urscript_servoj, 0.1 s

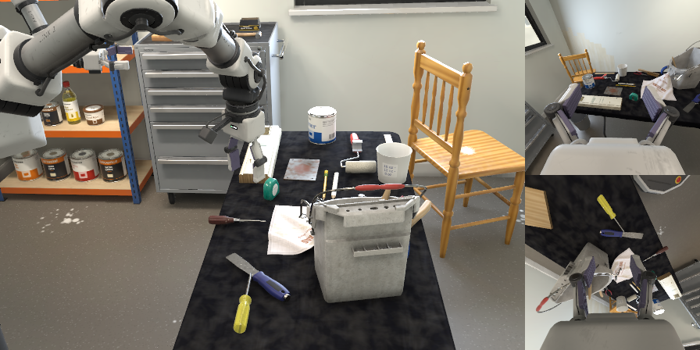R joints 155 56 120 -70 -47 20, 431 -438 377, 5 8 -100, -16 98 7, 58. L joints 131 48 134 118 -64 -33, 532 268 456, 84 -54 -7, -54 -83 -16, 96. Torso joints 833. Camera -147 -1257 890, 53 71 -47, 78 -62 -4
servoj([2.7062, 0.9747, 2.0864, -1.2132, -0.8206, 0.3491]) # right
rq_move(101) # right
servoj([2.2856, 0.8367, 2.3317, 2.0511, -1.1158, -0.5771]) # left
rq_move(0) # left
set_torso([0.833])

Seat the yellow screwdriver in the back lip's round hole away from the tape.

servoj([2.5866, 1.0441, 2.0730, -1.3179, -0.6871, 0.2517]) # right
servoj([2.2860, 0.8380, 2.3328, 2.0508, -1.1162, -0.5782]) # left
